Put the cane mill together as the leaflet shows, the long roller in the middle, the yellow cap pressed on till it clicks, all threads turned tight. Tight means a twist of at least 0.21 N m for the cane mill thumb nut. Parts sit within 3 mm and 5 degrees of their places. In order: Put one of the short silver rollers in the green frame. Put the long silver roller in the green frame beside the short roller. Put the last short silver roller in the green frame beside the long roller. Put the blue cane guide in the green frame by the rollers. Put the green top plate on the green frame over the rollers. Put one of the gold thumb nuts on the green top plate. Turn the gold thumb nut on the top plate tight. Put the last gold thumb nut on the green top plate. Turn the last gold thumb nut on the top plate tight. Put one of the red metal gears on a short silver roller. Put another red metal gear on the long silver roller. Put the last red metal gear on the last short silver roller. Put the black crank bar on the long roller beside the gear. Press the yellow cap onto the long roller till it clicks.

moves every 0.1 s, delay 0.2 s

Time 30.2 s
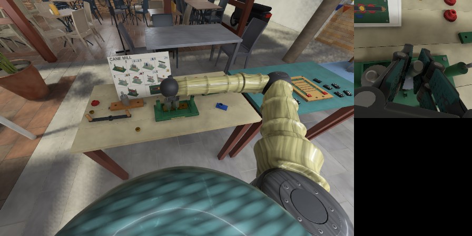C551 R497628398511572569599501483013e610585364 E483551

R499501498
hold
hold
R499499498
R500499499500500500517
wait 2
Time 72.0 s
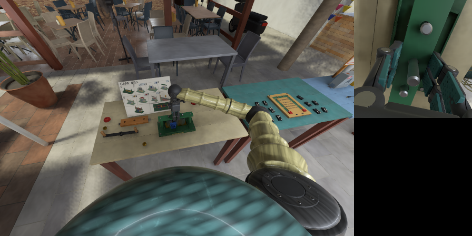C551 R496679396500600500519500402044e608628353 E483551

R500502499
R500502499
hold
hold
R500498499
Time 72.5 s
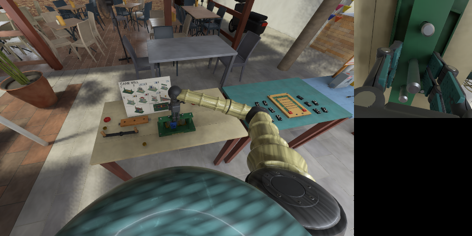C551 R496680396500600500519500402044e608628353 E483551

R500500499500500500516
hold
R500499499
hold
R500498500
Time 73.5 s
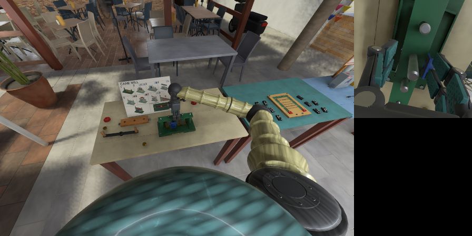C551 R497671396500600500519500402060e608625354 E483551

R488471492500476500500e494477513
R482487487500469499500e492477514
R479502484500468499500
R478510483499468500500
R478511483499468500500
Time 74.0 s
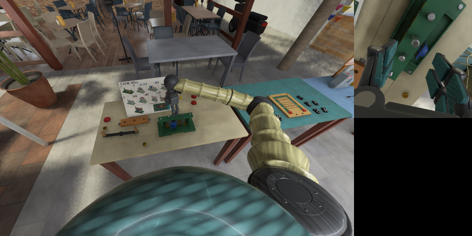C551 R490660391501600501558500419060e604616360 E483551

R478511483500468500500e484504505
R477512482500468500500e483506505
R477513482500467500500e483505505
R477512483500467500512e482503506
R477511482500467500500e482502506
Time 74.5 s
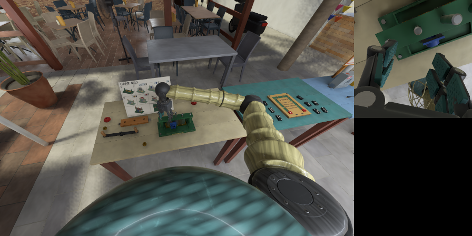C551 R478667381500600500594500467060e596617363 E483551

R477512482500468500500e481502506
R478512482500468500500e481503505
R478512482500468500500e481502505
R477511483500468500500e480501506
R477511483500467500500e479502505
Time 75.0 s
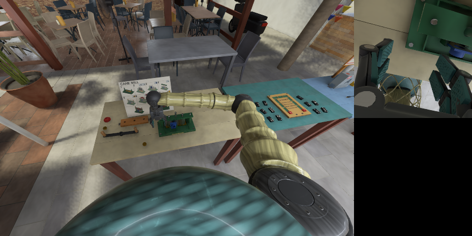C551 R465674372500600501596500528072e585619366 E483551

R477512483499468500500
R478512482500468500500
R478512482500467500500
R477512483500467500500e477501504
R478512484500468500500e478502503
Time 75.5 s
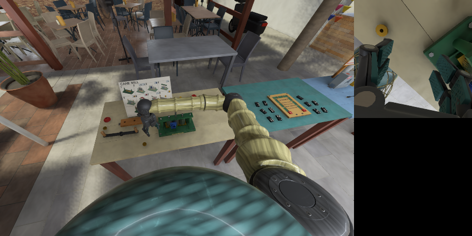C551 R453680362500600500562499579072e572618369 E483551

R479513483500468500500e479503502
R481515485500468500500
R483519486499468500500
R486520489499470500500
R488520491500472500500e486503500
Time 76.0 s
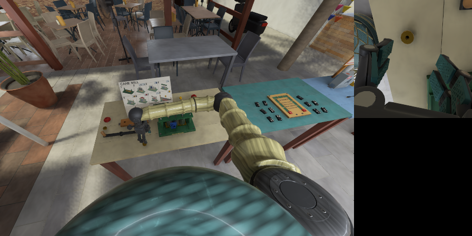C551 R442688354500600500506500600072e560619371 E483551

R491516494500478501500e491504499
R495512495500485501500e495503499
R498505498500492500500
hold
R500500500
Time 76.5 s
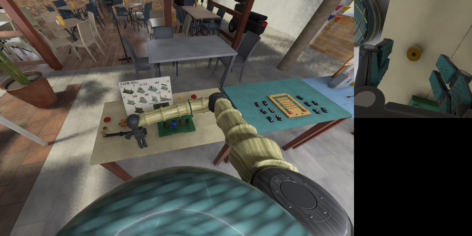C551 R438696351500600500470500595072e555620371 E483551

hold
R500501500500500500474
R501508501
R501516502
R501520503501501501500
R501519502
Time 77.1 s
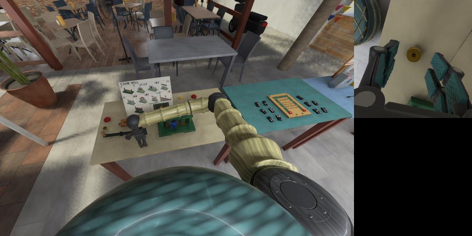C551 R439699351500600500470500595046e555621370 E483551

R501516501e501510496
R500512500e500510496
Re500505498
hold
R500501500
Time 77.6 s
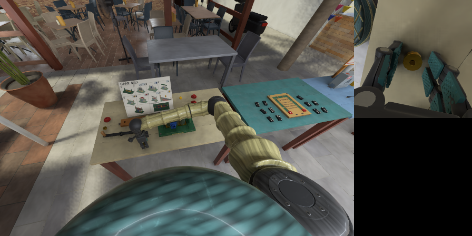C551 R439707352500600500470499596046e555625369 E483551

R500501499500500500460
R500501500500500500460
R500502501500500500460
R500502500
hold
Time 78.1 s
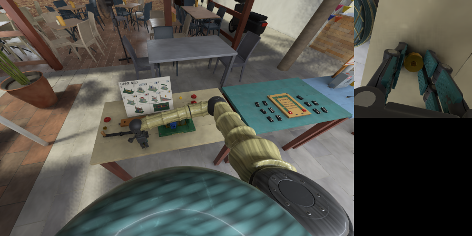C551 R439707352500600500470500596025e555625369 E483551

hold
R501491501500497500500
R502481503500494500500
R506475509500485500500
R511474515500476500500e512476508
R514477518500471500500e515476507
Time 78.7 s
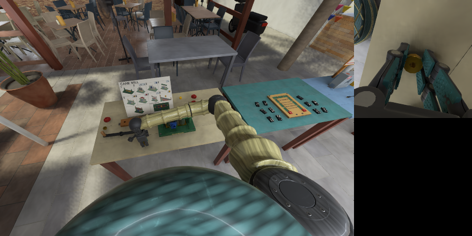C551 R440702353499600500464500593025e557619371 E483551

R514480518500469499500e514477506
R514481518500469499500e513478505
R513481518500470499500
R513481518500470500500
R513480518500469500500
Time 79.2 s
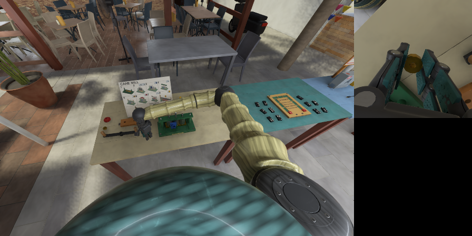C551 R447691363499600500420499560025e565607374 E483551

R514481518500469499500e514482502
R514481518500470499500
R514481518500470499500
R513481518500470499500
R513481518500469500500e513483500
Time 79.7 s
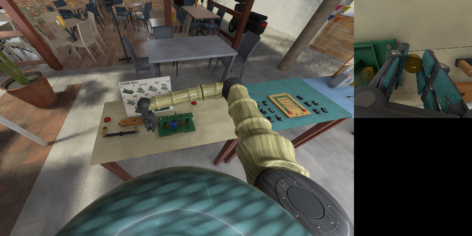C551 R454680373499600500400499507025e573596375 E483551

R513481518500469500500e514486499
R514481518500469500500e513484499
R514481517500470499500e512484499
R513481518501470499500e513487498
R512485517501470499500
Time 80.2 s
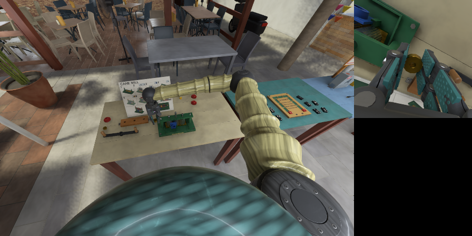C551 R462670382499600500413499450025e580587375 E483551

R512497515500472499500
R510509513500476500500
R505514508500485500500
R502515503500493500500
R500509500
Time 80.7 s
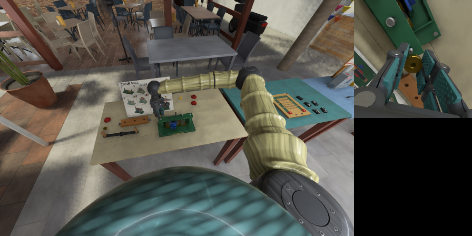C551 R468669391500600500447500415025e584585374 E483551

hold
hold
R500500500
hold
hold
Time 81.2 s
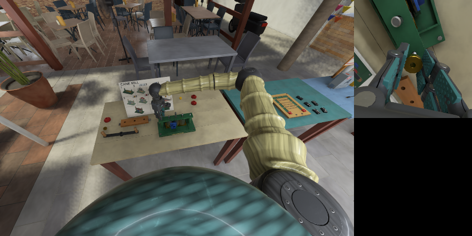C551 R468672391500600500450500413025e584586374 E483551

R500500498
R500502497
R500504497
R500505498e500505500
R500505499e500505500
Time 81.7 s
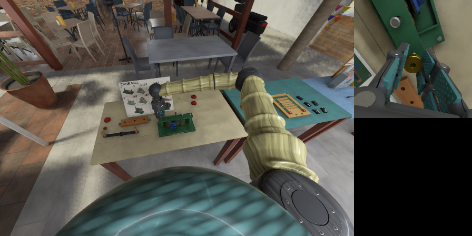C551 R469673390500600500450500413025e584586374 E483551

R500504500e499504500
R499504500e499502500
R499506499e498503500
R500505500e501505499
R500505500e501505499
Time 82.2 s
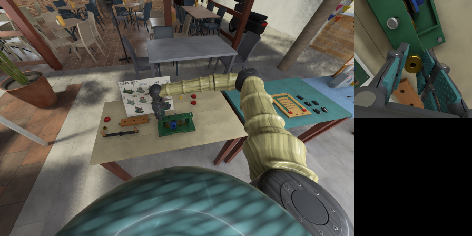C551 R468675390500600500450500413025e584587374 E483551

R500504499e500501500
Re500501500
hold
hold
R499503499500508500500
